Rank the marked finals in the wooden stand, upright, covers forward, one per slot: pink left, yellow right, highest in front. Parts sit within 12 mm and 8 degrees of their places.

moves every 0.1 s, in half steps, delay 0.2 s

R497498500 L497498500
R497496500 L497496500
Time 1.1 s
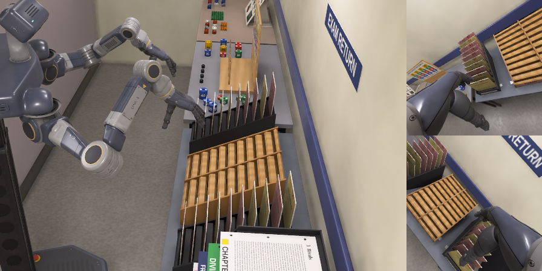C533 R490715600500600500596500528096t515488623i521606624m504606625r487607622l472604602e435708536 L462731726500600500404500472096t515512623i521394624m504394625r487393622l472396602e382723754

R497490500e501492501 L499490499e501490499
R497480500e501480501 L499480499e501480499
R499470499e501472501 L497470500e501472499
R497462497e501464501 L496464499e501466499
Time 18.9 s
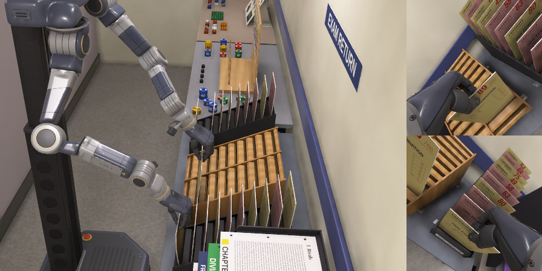C533 R490785560501600500600499506000t515539624i521552626m504551626r487548622l473549610e391709564 L508769628501600510403498525000t515461624i520447625m504450625r487453622l473450610e456706704

L494546522490500499500
L498538517490500499500
L498526514492500500500
L499514510
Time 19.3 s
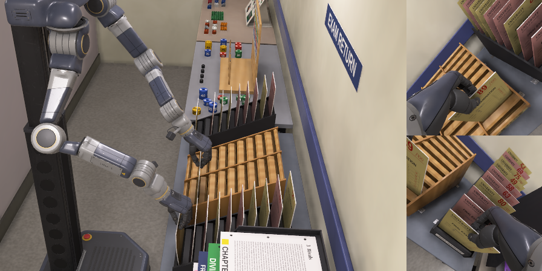C533 R490785560501600500600499506000t515538625i522552626m504550625r487548622l473549610e391709564 L506779632501600503403500525000t515461624i520447625m504450625r487453622l473450610e451710709

hold
hold
R499492501 Lt499493498i500505498m500502499
R501482501500498500500 Lt500498499i500502499m500501499r501500500
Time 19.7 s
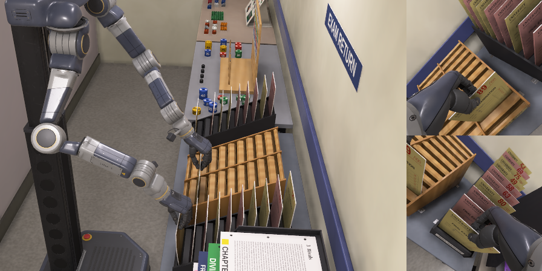C533 R490785560501600500600499506000t515538625i522552626m504550625r487548622l473549610e391709564 L507781632501600501403500525000t515461623i520447625m504450625r487453622l473450610e450711710

R503464503500496500500 Lt500501500i500499500m500499500r500499500l500499500
R503448503500494500500 L499498501t500502500i500498500m500498500r500498500l500497500
R506432500500494500500e500476470 L497490503t500503500i500496500m500496500r499496500l500496500
R508418500500494500500 L497478503t500504500i500495500m500495500r500495500l500495500
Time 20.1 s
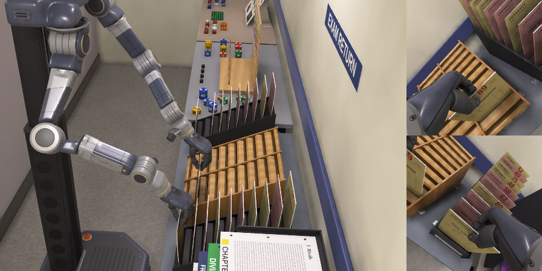C533 R491778560500600500600500509000t515538625i522552626m504550625r487548622l473549610e390707562 L507781632501600501403500525001t515463624i520445625m504448625r487452622l473449610e450711710

R510414504500494500500 L499460501t500505500i500494500m500491500r500486501l500490500
R508418509 L500442503t500502500m500493500r500489500l500493500e513492512
R507426519 L501432514l500494500
R506434532 L499432528t500500501l500496500
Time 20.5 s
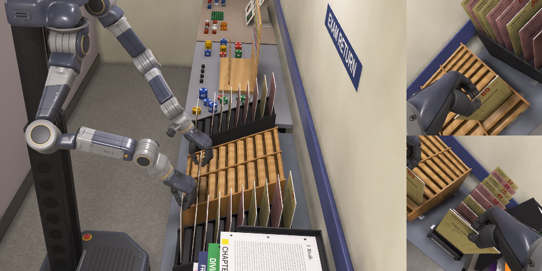C533 R493760560500600500599500512000t515538625i522552626m504550625r487548622l473549610e390702556 L507772632501600501403501525013t515467624i520439625m504440625r487440622l473440610e451710712

R504442549 L497446548500498500500
R502448561 L497464567
R503450575e521502497 L496482585e458516556
R503448586 L494498599501498501500r501500500e442520561
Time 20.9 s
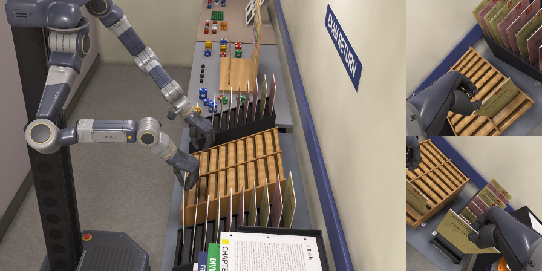C533 R495747570500600500599500512000t515538625i522552626m504550625r487548622l473549610e392701555 L507760642501600501403501524014t515467625i521438625m504439625r487438622l473436610e447712721

R502448591 L494506605e428522554
R502448591 L493506607500498500500e420520544
R504446592 L493506607500496500500e418516537
R505446590 L495506608
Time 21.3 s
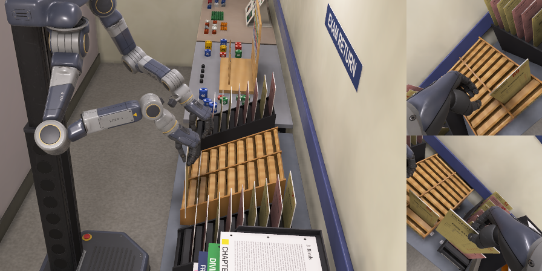C533 R496736589500600500599500512000t515538625i522552626m504550625r487548622l473549610e400703555 L506761665501600501403501523014t515467625i521438625m504439625r488438622l473436610e431717733

R513448584 L495506608
R523452577 L495506608500496500500e448494540
R537462563 L496506609
R554470554503498500500e591474509 L495506611501496501500
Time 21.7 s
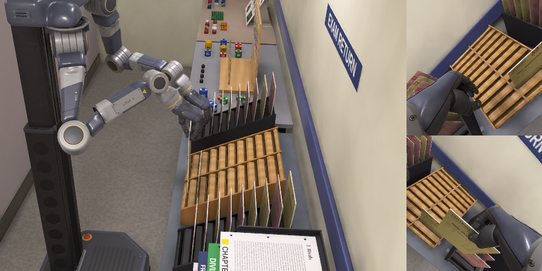C533 R499724608500600500599500512000t515538625i522552626m504550625r487548622l473549610e417703557 L504762688501600501402501521014t515467625i521438625m504439625r488438622l473436610e415718740

R569482543e583470512 L495506608500496503500
R580496531504500498500e572474519 L495506608499496501500
R586508524507500498500e561480522 L495506608500496500500
R592518518507500498500e557482527 L493506604
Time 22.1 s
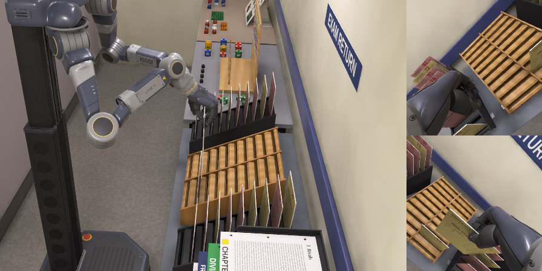C533 R514720618500600502599500513000t515538625i522552626m504550625r487548622l473549610e436697560 L504764712500600500402500519014t515467625i521438625m504439625r488438622l473436610e408712753

R593524516507500498500t500513496i499491497m500498500r500499499e554482530 L493506604500498500500
R591528515507500498500e551482533 L496506604500496500500
R587528514507500498500e547482534 L497510596
R579526511505500497500e543482536 L495516587500498500500
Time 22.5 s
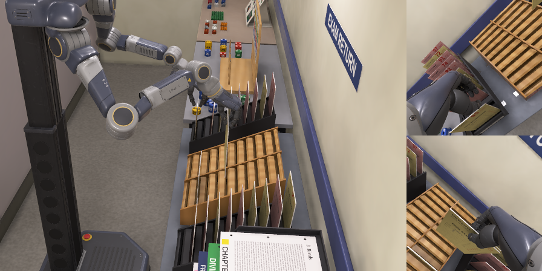C533 R535725622499600508599500513000t515538625i522552626m504550626r487548621l473549610e449692567 L503765735500600500401500517014t515467625i521438625m504439625r488438622l473436610e403703764

R564520506505500497500e536484532 L494520567
R548516503 L494520546
R533510500503500497500 L497516524
R517506499 L498514509500498500500
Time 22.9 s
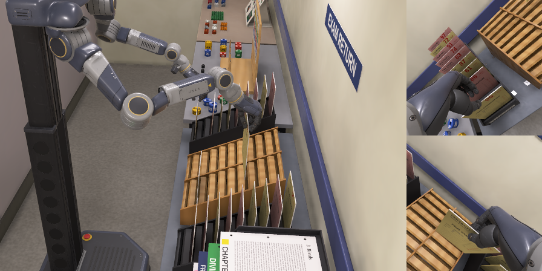C533 R550730625500599511599499513000t515538625i522552626m504550626r487548621l473549610e457689574 L502770751500600500401500516014t515467625i520438625m504439625r488438622l473436610e402697769

R505502497
R500500497
hold
hold
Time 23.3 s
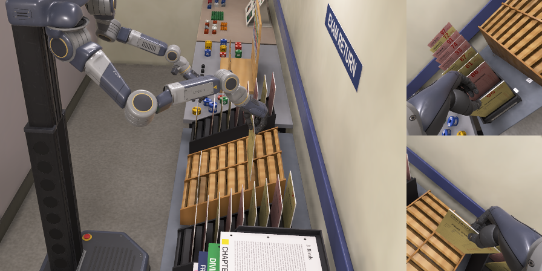C533 R553731626501599512599498513000t515538625i522552626m504550626r487548621l473549610e459688576 L502772752500600500401500515014t515467625i520438625m504439625r488438622l473436610e403697769

Ri498491496m500497498
hold
L498498496
R496500496 L497498495
hold
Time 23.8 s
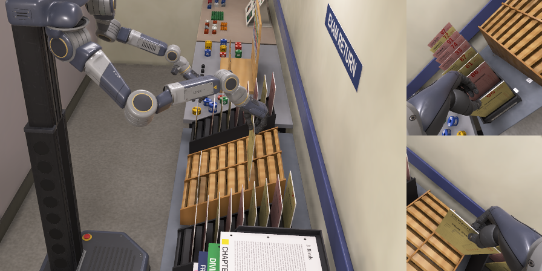C533 R553731626501599512599498513000t515539625i520552626m504550625r487548621l473549610e459688576 L502772752500600500401500515014t515467625i520438625m504439625r488438622l473436610e403698769

hold
hold
R495514503500502500500 L500506497500502500500
R492532506500504500500 L500514497
R492540506 L500520497
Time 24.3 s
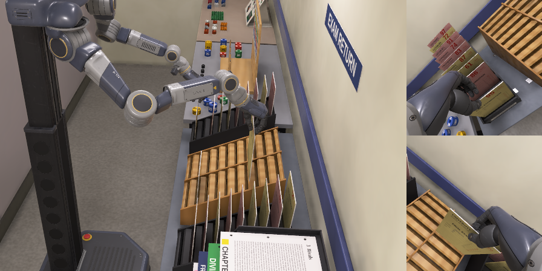C533 R553732625501599512599498512000t515539625i520552626m503550625r487548621l473549610e458689576 L502772752500600500401500515014t515467625i520438625m504439625r488438622l473436610e403698769

R493536502499502499500 L499524499
R497526495 L494526500
R504516490 L493522499
R506512487r501499500 L489520498
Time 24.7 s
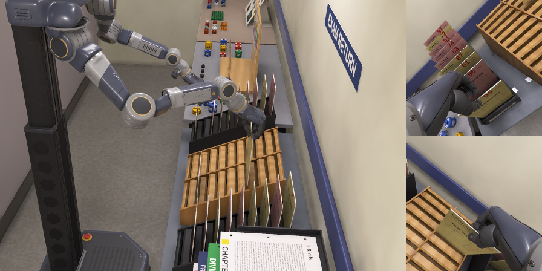C533 R552740627501599512599498510000t515539625i520552626m503550625r487548621l473549610e457692578 L502777752500600500401500516014t515467625i520438625m504439625r488438622l473436610e404699768

R505510486 L487520499
R500514492 L489522501
R497522500 L493520499t500495500i501504500m500504500r500504500l500505500
R495534512497500500500e505500512 L496512499t500494500i501505500m500505500r500505500l500506500
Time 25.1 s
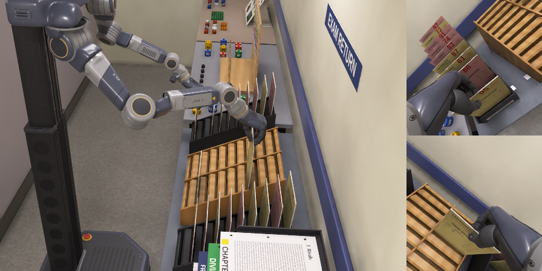C533 R553743624501599511599498510000t515539625i520552626m503550626r488548622l473549610e457693578 L500782752500600500401500516014t515467625i520438625m504439625r488438622l473436610e403701766

R494542516492500500500 Lt500494500i500505500m500505500r500505500l500506500
R497544519490500499500 L499500499t500494500i500505500m500505500r500505500l500506500
R500546518490502499500 L499500499t500495500i500505500m500505500r500505500l500505500
R499538516492500500500 Lt500497500m500505500r500505500
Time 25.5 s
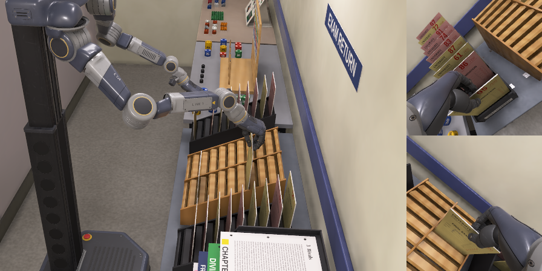C533 R553752627501600508599498511000t515539625i520552626m503550626r488548622l473549610e458693582 L500785752500600500401500516003t515461625i521443626m504444625r488443622l473443610e404701766

R498526511494500500500 Lt500494498i499502499m500500499r500505500l500503499
R497512506496500499500 Lt501489496i499504498m500500499
R497502500 Lt501486494i499506497m500501498l500501500
R497498497500500500500 Lt501487495r500503499
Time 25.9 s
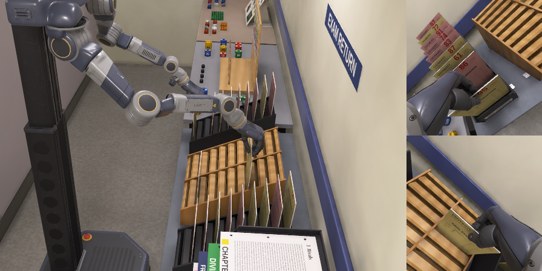C533 R553759630501600502599499510000t515539625i520552626m503550626r488548622l473549610e459694587 L500785752500600500401500516000t515460625i521445626m504446625r488449622l472448609e404701766

Lt501488496
Rt500510497i500493498m501498499r499500500
Rt500503499i500498499m500499499r499500500 L499490499
Rt500499500i500501500m500501500r500501500l500501500 L499482499500502500500
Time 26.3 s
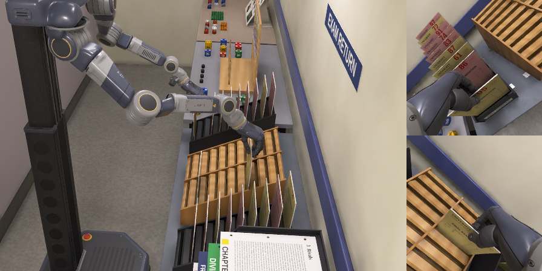C533 R553760630501600501599499510000t515539625i520552626m504550626r488548622l473549610e459694587 L500785752500600500401500516000t515459625i521445625m504446625r487449622l472448609e404701766

Rt500498500i500502500m500502500r500502500l500502500 L501466499500506500500
Rt500497500i500503500m500503500r501504500l500504500 L504450498500506500500
R496492499t500496500i499504500m500504500r501505500l499505500 L507432498499506499500e501470525
R497482500t500494500i500507500m500509500r501511500l500513501 L508420497499506499500e503464530
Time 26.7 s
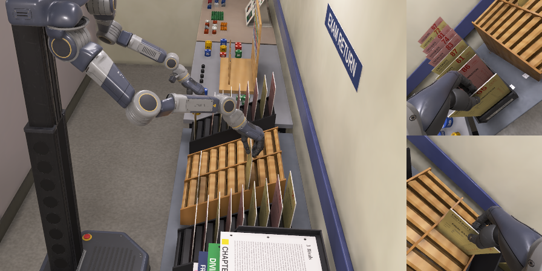C533 R553760630501600501599499510002t515536625i520555626m504553626r487551622l473551610e459694587 L501778752500600500402500519000t515458625i521445625m504446625r487449622l472448609e403698768

R499468499t500497500r500508500l500512500 L507418495500504500500
R497454497r499507500l500508499 L505422491500504500500
R497440495 L505434483500502500500
R497434492e509478481 L502450467
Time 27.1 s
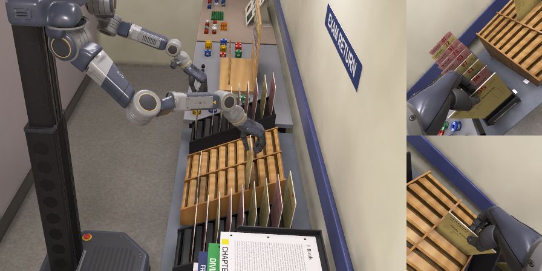C533 R553753630501600501599499510014t515532625i520561626m504561626r488561622l473563609e459693585 L503761751500600500403500523000t515458625i521444626m504446625r487450622l472448609e403691774

R491444484i501500500 L500468449
R483458471i501500499 L496482435
R474480458 L494494417t500489496m500501500r501502499
R466496445500502500500 L492500404
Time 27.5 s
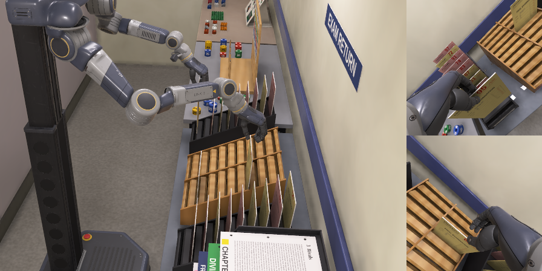C533 R552741627501600501599499510015t515532625i521561626m504562626r487562622l472564609e459690579 L503753741500600500403500523000t515458625i521444626m504446625r487450622l472448609e404692773

R461508438 L490502400e524542468
R460516434e455518460 L490502397e528542463
R458520433499500501500 L490500397
R457518432499502501500 L492500398
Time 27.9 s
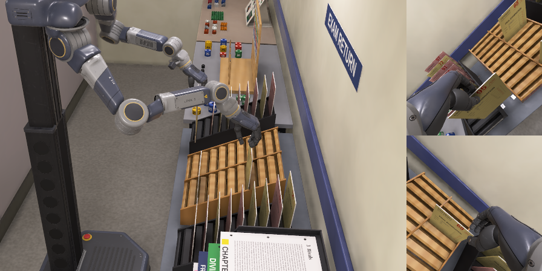C533 R544742613501600501600499509015t515532625i521561625m504562626r487562622l472564609e449695570 L502754719500600500403500523000t515458625i521444626m504446625r488450622l472448609e408702766

R457518432 L492502398
R458518433 L490502400
R460518434e449512476 L490502400
R458518433499502501500e451508477 L492502398501500499500
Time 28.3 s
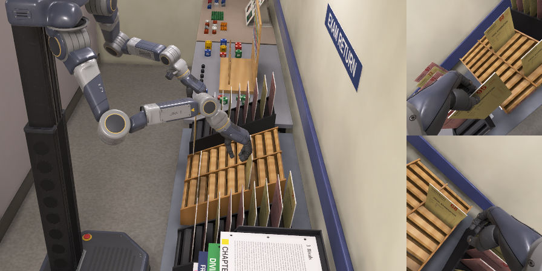C533 R535747598501600501600499508015t515532625i521561625m504562626r487562622l472564609e436700563 L500755696500600500403500523000t515458625i521444626m504446625r488450622l472448609e415711754

R458518433e449510482 L491502396503500500500e541528430
R460518434500502500500e451510486 L491502396503500500500e549520434
R460518437e453508487 L490502397504500498500e558510442
R461518438 L490502400504502498500e577494453
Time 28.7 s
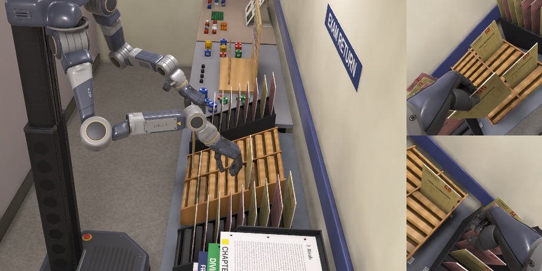C533 R526751583501600501600499507015t515532625i521561625m504562626r487562622l472564609e424702559 L499755673500600502403499522000t515458625i521444626m504446625r488450622l472448609e424717739

R460518440499502501500 L492502398504502498500t499489496i500508497r500503498e588484450
R460516437 L491502396504500498500e587478436
R463520443 L489500396504500498500e578474428
R466526448 L488500403504502498500
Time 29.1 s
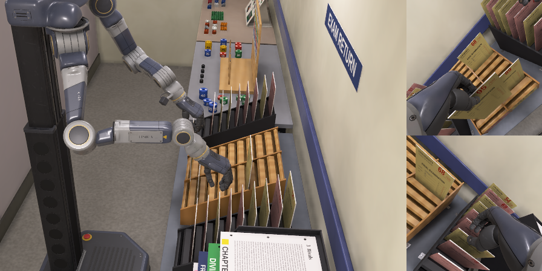C533 R518755569500600500600500506015t515532625i521561625m504562626r487562622l472564609e414704557 L498756651500600506403499522000t515458625i521444626m504446625r488450621l472448609e441715726

R472528459 L488500420503502500500
R480524474 L491500438
R487520488 L495500461501502499500
R494514497499502499500 L496498478
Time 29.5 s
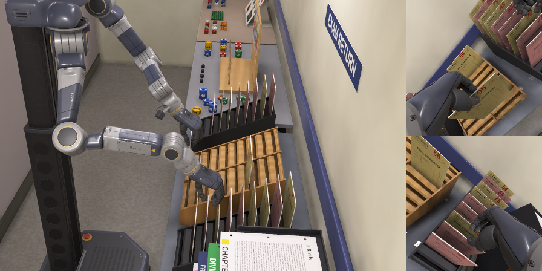C533 R512761559500600500600500506015t515532625i521561625m504562626r487562622l472564609e408705557 L497757632500600509403498523000t515458625i521445626m504446625r487450621l472448609e452710711

R499508501 L497498492
hold
hold
hold
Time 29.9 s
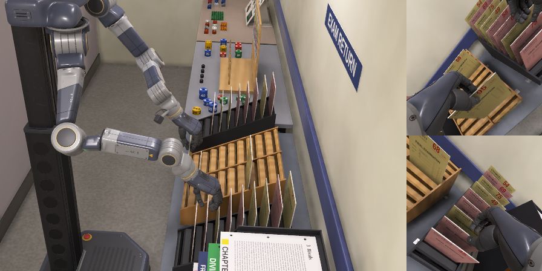C533 R512764558501600500600500505015t515532625i521561625m504562626r487562622l472564609e408705558 L496757629501600509403499523000t515458625i521445626m504446625r487450621l472448609e453709708

hold
hold
R497496506 L497498506
hold
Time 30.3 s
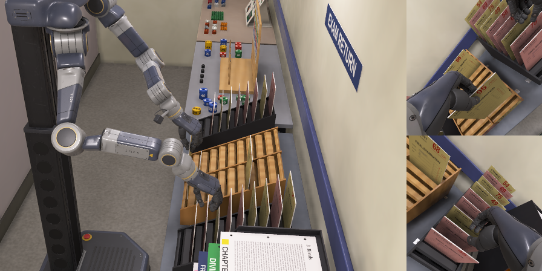C533 R512764558501600500600499505015t515532625i521561625m504562626r487562622l472564609e408705558 L496757629501600509403499523000t515458625i521445626m504446625r487450621l472448609e453709708

hold
L497498503
hold
hold
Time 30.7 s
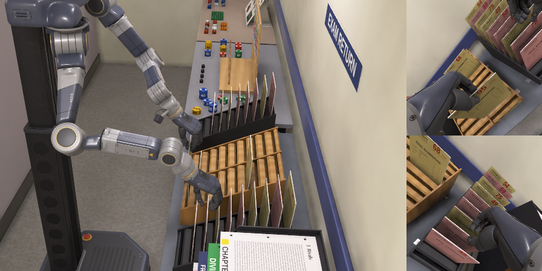C533 R512764559501600500600499505015t515532625i521561625m504562626r487562622l472564609e408706558 L496757630501600509403499523000t515458625i521445626m504446625r487450621l472448609e453709709

R500502503 L496510502
R501508501501498501500 L492526503
R500516503 L490536502
R499522501 L492538500e497502497
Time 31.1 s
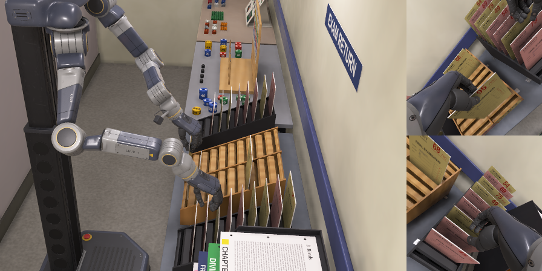C533 R512765559500600500600500506015t515532625i521561625m504562626r487562622l472564609e409705558 L495760630501600509403499523000t515458625i521445626m504446625r487450621l472448609e452710709

R495526503 L497530497
R492524503 L503518494
R489522503 L507510490
R485520502 L507510490
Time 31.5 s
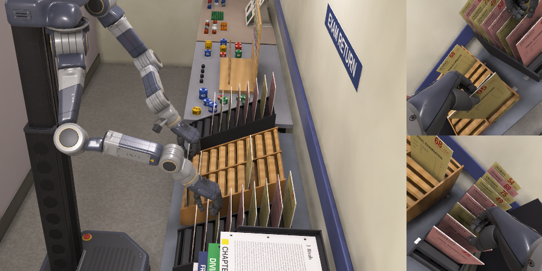C533 R512770559500600501600500506015t515532625i521561625m504562626r487562622l472564609e409707560 L495767629501600509403499523000t515458625i521445626m504446625r487450621l472448609e452710708

R485520502 L503514494
R490518502t500504499i500499500m500498499r500498500l500499500 L499518501497500500500
R495512503t500507499i500496500m500494499r500494500l500496500 L493528510r500502499
R497506503m500495500l500495500 L491538519494498500500
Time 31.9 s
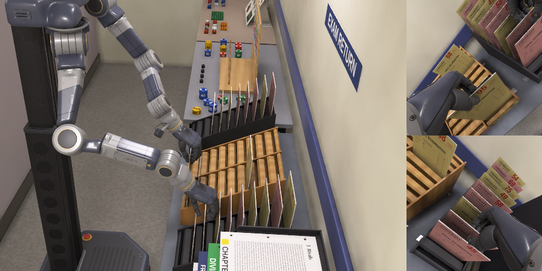C533 R509775559500600501600500506014t515533625i521561625m504561625r487562622l472564609e407708562 L496771627501600509403499523000t515458625i521445626m504446625r487450621l472448609e452710706

R497502503t500504500i500496500m500496500r500494500l500495500 L493546523492498500500
Rt500503500i500496500m500496500r500494500l500495500 L496548523489500501500
Rt500503500i500496500m500495500r500495500l500495500 L498540520490500499500
Rt500504500i500495500m500495500l500496500 L498530517492500500500
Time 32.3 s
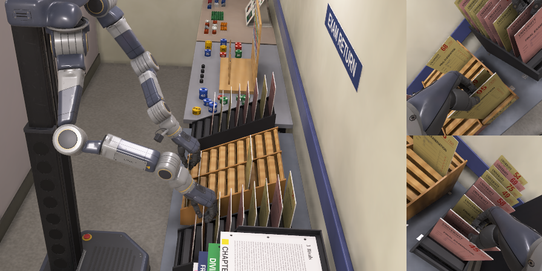C533 R509776559500600501600500506002t515539624i521556625m504555625r487554622l472557609e407709562 L495781631500600503403499523000t515458625i521445626m504446625r487450621l472448609e447713710

Rt500501500i500499500m501500500r500497499l501496500 L498516511494500500500
Rt501506498i500498499m501500499
Rt501511496i499496498m500499499
Rt501511496i499495498m500498499r501499500l500499500 L499498501
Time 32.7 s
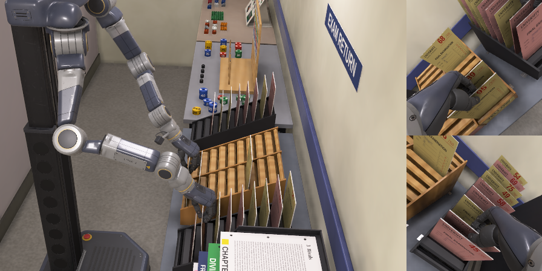C533 R509776559500600501600500506000t515539625i521555626m504553625r487550622l473552609e407709562 L495785633500600499403500523000t515458625i521445626m504446625r487450621l472448609e444715712

Rt501511496i499493497m500496498r501498499l500499500 Lt499490496
R499494501e502492491 Lt500496499i500503499r500501500
R499486501500498500500l500499500 Lt500501500i500499500m500499500r500499500
R501472501500496500500m500497499r500499500 Lt500501500i500498500m500498500r500498500l500498500
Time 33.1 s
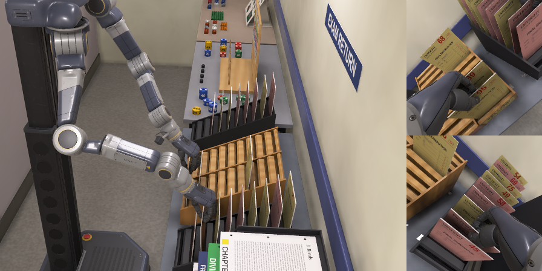C533 R509776559500600501600500506000t515541624i521555625m504553625r488550621l473551609e407708561 L495785633500600499403500523000t515459625i521445625m504446625r487450622l472448609e444715712

R504458501500494500500 Lt500502500i500497500m500496500r500497500l500496500
R504440501500494500500 L499492501t500504500i500496500m500496500r500496500l500495500
R506426503500494500500 L499484501t500508500i500494500m500495500r500492500l500492500e509496505
R509420502 L499466501t500506500i500497500r500491500e509496508
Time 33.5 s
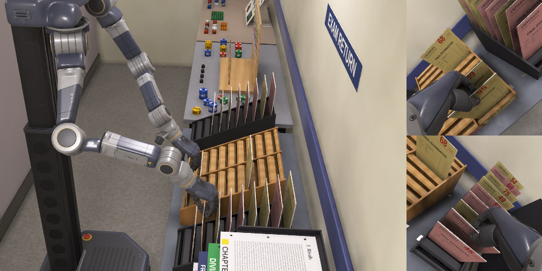C533 R510767559500600501600500510000t515541624i521555625m504553625r487550622l473550609e407705558 L495784632500600499403500523005t515462625i521441626m504443625r487447622l472445609e444715712

R509420502500496500500 L499448504l500494500e506496511
R506428511 L502436510i500501500e505496515
R506442524 L507428519e505496521
R505458537 L512434535
